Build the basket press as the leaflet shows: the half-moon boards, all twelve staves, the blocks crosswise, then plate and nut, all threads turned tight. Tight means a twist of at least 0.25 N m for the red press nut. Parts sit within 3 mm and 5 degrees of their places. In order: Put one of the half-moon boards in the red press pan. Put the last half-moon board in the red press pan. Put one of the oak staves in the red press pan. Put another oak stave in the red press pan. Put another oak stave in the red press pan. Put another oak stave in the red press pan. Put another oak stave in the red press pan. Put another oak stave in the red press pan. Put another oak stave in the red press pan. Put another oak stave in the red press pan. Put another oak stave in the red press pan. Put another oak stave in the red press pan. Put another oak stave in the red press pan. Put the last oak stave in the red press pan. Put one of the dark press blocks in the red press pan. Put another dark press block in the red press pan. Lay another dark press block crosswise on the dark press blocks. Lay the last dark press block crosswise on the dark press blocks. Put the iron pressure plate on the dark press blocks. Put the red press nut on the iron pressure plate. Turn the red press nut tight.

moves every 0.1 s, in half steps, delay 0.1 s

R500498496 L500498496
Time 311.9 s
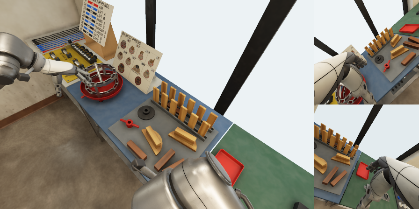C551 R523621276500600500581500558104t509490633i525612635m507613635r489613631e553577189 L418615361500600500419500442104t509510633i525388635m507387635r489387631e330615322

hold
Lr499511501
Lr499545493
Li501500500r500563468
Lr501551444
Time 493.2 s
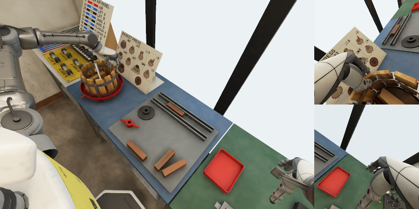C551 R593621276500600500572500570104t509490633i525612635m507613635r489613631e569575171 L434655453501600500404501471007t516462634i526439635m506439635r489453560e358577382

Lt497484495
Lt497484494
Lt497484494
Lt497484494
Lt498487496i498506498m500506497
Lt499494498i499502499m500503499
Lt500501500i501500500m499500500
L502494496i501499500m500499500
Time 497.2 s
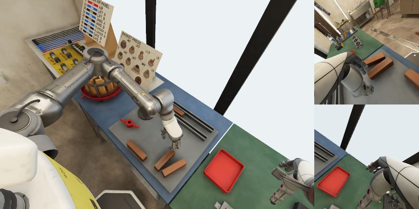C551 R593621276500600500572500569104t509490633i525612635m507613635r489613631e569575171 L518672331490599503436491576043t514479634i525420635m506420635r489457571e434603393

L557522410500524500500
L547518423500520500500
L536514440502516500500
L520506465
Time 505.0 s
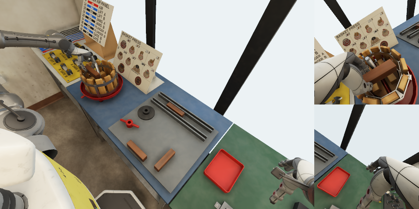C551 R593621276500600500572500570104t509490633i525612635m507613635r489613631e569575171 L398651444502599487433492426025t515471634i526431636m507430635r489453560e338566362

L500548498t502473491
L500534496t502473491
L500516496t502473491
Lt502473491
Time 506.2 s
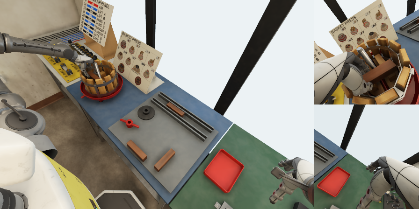C551 R593621276500600500572500570104t509490633i525612635m507613635r489613631e569575171 L399663444502599487433492426025t515471634i526431636m507430635r489453560e340569366

Lt502473491
Lt502473491
L500500498t502473491
L500504498t502473491
L500504498t502473491
L500502498t502473491
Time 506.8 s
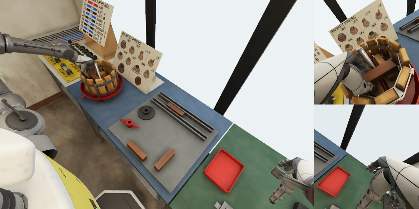C551 R593621276500600500572500570104t509490633i525612635m507613635r489613631e569575171 L399664444502599487433492426025t515471634i526431636m507430635r489453560e341569366

Lt502473491
Lt502473491
Lt502473491
Lt501486497i499507498m499507498
Lt500499500i500501500m500501500
Lt500501500i500499500m500499500
hold
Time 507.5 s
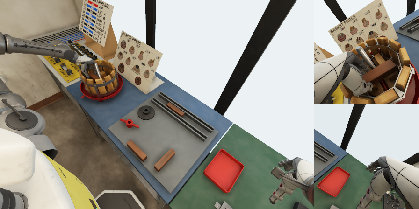C551 R593621276500600500572500570104t509490633i525612635m507613635r489613631e569575171 L399664444503599487433492426026t515473634i526430636m507430636r489453560e341569366

Lt500500499i500499500m500499500
Li500499500m500499500
Lt499504500i500495500m500495500
Lt499507500i500491499m500492499r500502505
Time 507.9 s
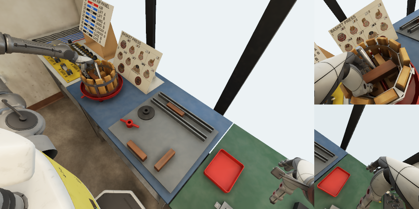C551 R593621276500600500572500570104t509490633i525612635m507613635r489613631e569575171 L399664444503599487433492426030t515474634i526428636m507428636r489453560e341569366

Lm500492500
Lt500502500i499495500r500501506
Lr500501506
hold
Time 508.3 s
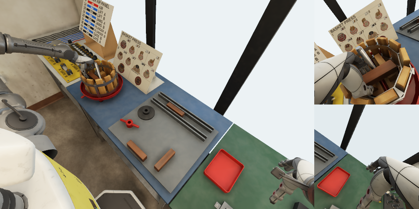C551 R593621276500600500572500570104t509490633i525612635m507613635r489613631e569575171 L399664444503599487433492426045t514480634i526419635m507419636r489455567e341569366

L500482496r500501503
L500456496
L498426498
L498404498r500500501
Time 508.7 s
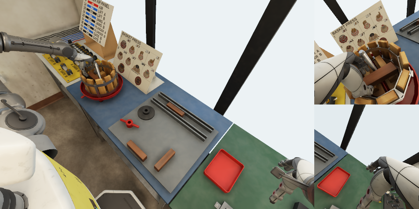C551 R593621276500600500572500570104t509490633i525612635m507613635r489613631e569575171 L399658444503599487433492426044t514479634i525419635m507419636r489456571e340568365

L500390496
L502386496
L513402485500504500500e489496485
L528432470500512500500
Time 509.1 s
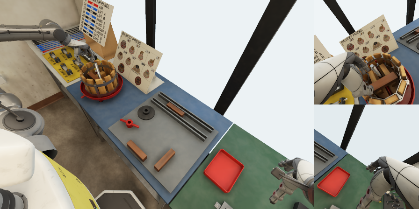C551 R593621276500600500572500569104t509490633i525612635m507613635r489613631e569575171 L399636444502599488433493426044t514479634i525419635m507419636r489456571e337564359

L549468451500520500500
L564500434498524500500
L573520423498528500500
L577528421500530500500
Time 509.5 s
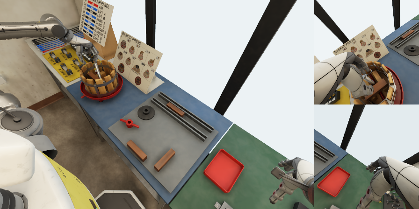C551 R593621276500600500572500570104t509490633i525612635m507613635r489613631e569576171 L410631432500599487423492437044t514479634i525419635m507419636r489456571e335563357

L577530421500530500500
L577532419500530500500
L577532419500528500500
L577532421500528500500
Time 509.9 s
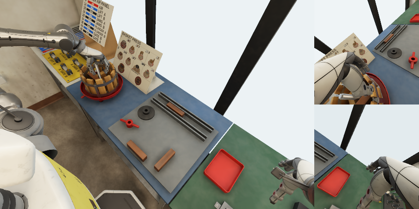C551 R593621276500600500572500570104t509490633i525612635m507613635r489613631e569576172 L426638416496599488411491455044t514479634i525419635m507419636r489456571e337564359

L577530421500530500500
L575530421498530500500
L575530421498530500500
L575530421500528498500
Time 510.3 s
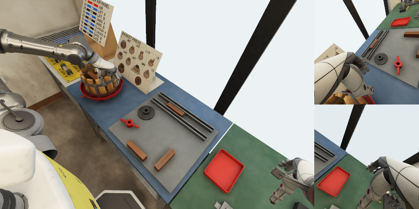C551 R593621276500600500572500570104t509490633i525612635m507613635r489613631e569576171 L440644402493599489404491472044t514479634i525419635m507419636r489456571e342567367

L575532421500528498500
L575532421500530500500e558532557
L575530421500530500500
L575530421502530500500
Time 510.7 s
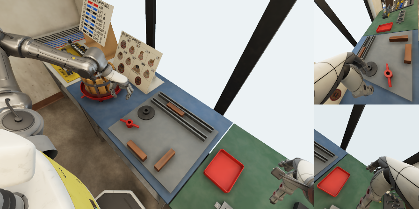C551 R593621276500600500572500569104t509490633i525612635m507613635r489613631e569576171 L459652384491599491401490496044t514479634i525419635m507419636r489456571e352574378

L575532421500528498500
L575530421500528498500
L575530421500530500500
L575530421500530500500
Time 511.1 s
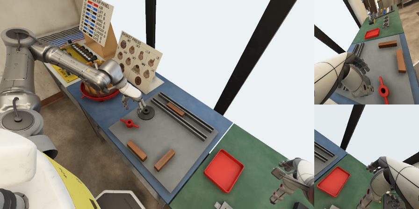C551 R593621276500600500572500570104t509490633i525612635m507613635r489613631e569575171 L475658367489599494402490517044t514479634i525419635m507419636r489456571e369583389

L575530421500528498500
L573530421502528498500e614546525
L573530423502528498500
L573530421500530498500
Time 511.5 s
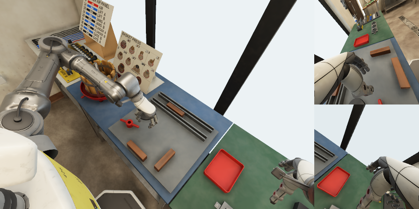C551 R593621276500600500572500569104t509490633i525612635m507613635r489613631e569575171 L489664353488599497407490535044t514479634i525419635m507419636r489456571e392594397

L573532421500530498500
L573530421500528500500
L573530423500528498500
L573530423502528498500
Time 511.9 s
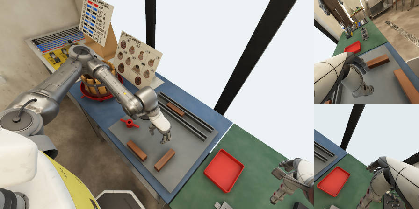C551 R593621276500600500572500569104t509490633i525612635m507613635r489613631e569575171 L505671337487599500417489554044t514479634i525419635m507419636r489456571e417603397

L564526430502526498500
L551520443500522498500e580516473
L532512464500514498500e553504481
L511504485
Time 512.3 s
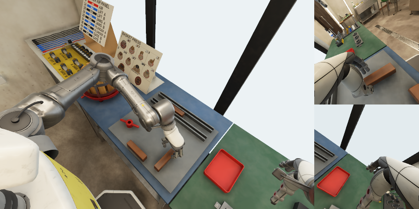C551 R594621276500600500572500569104t509490633i525612635m507613635r489613631e569575171 L520677321488599503430489570044t514479634i525419635m507419636r489456571e439609391

hold
L496498502
hold
L496510500t500497501i500504500m500504500
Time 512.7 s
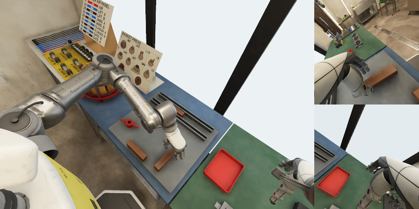C551 R593621276500600500572500570104t509490633i525612635m507613635r489613631e569575171 L521678321488599503430489571044t514479634i525419635m507419636r489456571e442609390

L492526502t501496501i500505500m500506500
L492540504498498498500t501496500i500505500
L494542502t501494500i500505500m500506500
L496532500i500505500m500506500
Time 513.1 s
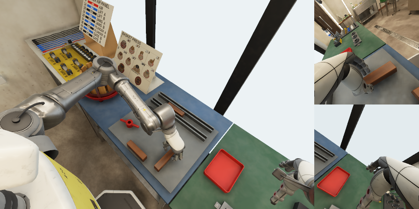C551 R593621276500600500572500569104t509490633i525612635m507613635r489613631e569575171 L521684321488599502430490570035t514475634i525424636m507425636r489456571e441612390

L496516500t501496500i500505500m500506500
Lt500500499i500505500m500501500
Lt500498499i500501499m499502499
Lt501487497i500504498m499506497r500500498
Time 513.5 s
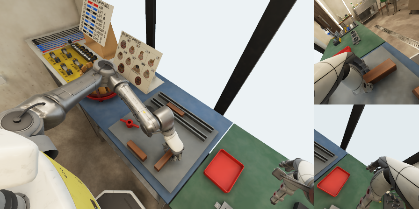C551 R593621276500600500572500570104t509490633i525612635m507613635r489613631e569575171 L520687321489599502429490570029t515474634i525429636m507429636r489456571e440616390

Lt502476494i499509497m499511496r500500497
Lt503470490i498513496m499514494r500500497
Lt503471490r500500497
Lt503472490i498513496r500500497
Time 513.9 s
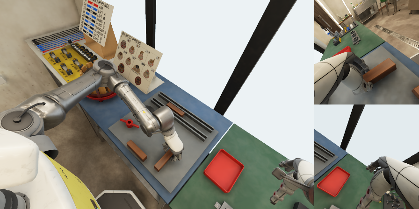C551 R593621276500600500572500570104t509490633i525612635m507613635r489613631e569575171 L520687321489599502429490570025t515471634i525430635m506430635r489456569e440616390

Lt502473491r500500497
Lt502473491r500500497
L496498500t502473491r500499497
Lt502473491r500499497
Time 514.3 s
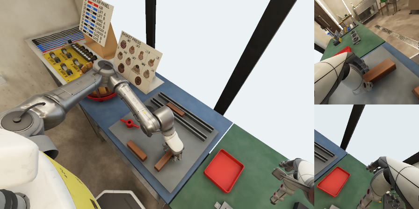C551 R593621276500600500572500570104t509490633i525612635m507613635r489613631e569575171 L520687321489599502429490570025t515470634i525429635m506430635r489456564e440616390

Lt502473491r500499497
Lt502473491
Lt502473491r500499499
L496494500t501473491r499498499
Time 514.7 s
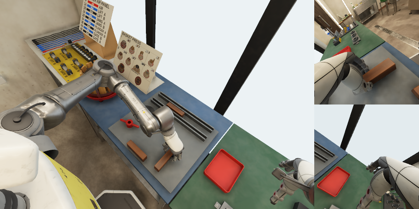C551 R593621276500600500572500570104t509490633i525612635m507613635r489613631e569575171 L520687321489599502429490570025t515470634i525429635m506430635r489455561e440616390

L494470502500502500500t501473491
L491444509500504500500t501473491i499514496
L476428530500510500500t501473491
L457428551500518500500t501473491
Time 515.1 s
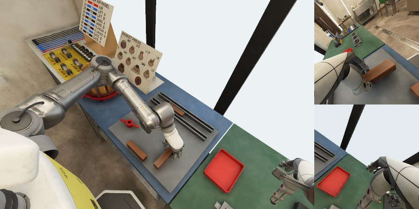C551 R594621276500600500572500570104t509490633i525612635m507613635r489613631e569575171 L519680323489599503431490572025t515470634i526429635m506430635r488453560e439612391

L442436570500524500500t501473491
L435448580498528502500t501473491
L431458586498530502500t501473491
L431460588498532502500t501473491
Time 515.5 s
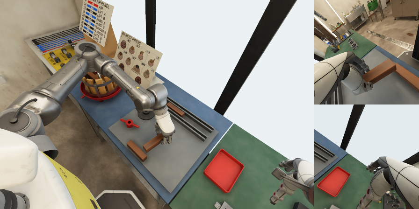C551 R593621276500600500572500570104t509490633i525612635m507613635r489613631e569575171 L509669335490599504443490581025t515470634i526430635m506430635r488453560e426599396

L429460589500532502500t501473491e438470508
Re504502504 L429460587500532502500t500473491e440470502
L429460589500532504500t500473491e446476501
L429462587498532504500t500473491e452482499
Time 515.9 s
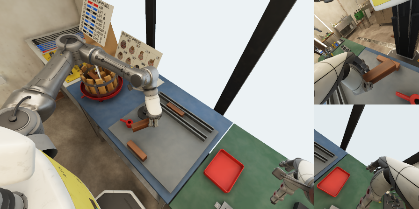C551 R593621276500600500572500570104t509490633i525612635m507613635r489613631e569574171 L493660356491599506465491593025t515470634i526430635m506430635r488453560e411591398

L431460588498532504500t500473491e454476497
L429462589500532504500t500473491
L429460589500532504500t500473491
L429460587500530502500t500473491m500514495
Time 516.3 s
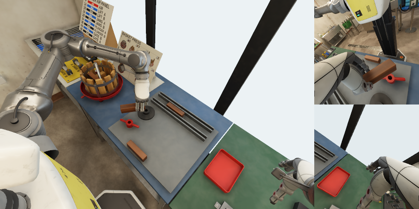C551 R593621276500600500572500570104t509490633i525612635m507613635r489613631e569576171 L479652374492599508488491599025t515470634i526430635m506430635r488453560e399587397

L429462587500530502500t500473491e472484496
L429462589500532504500t500473491e480480495
L429460589500532504500t500473491m500514494
L429462587502532504500t500473491
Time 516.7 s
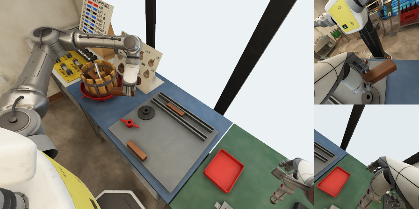C551 R593621276500600500572500569104t509490633i525612635m507613635r489613631e569575171 L465644393493599509510492599025t515470634i526430635m507430635r488453560e392583396

L429460589502532504500t500473491
L429462587502532504500t500473491e492488497
L427462587502530504500t500473491e496472494
L429460587502530504500t500473491e501460492
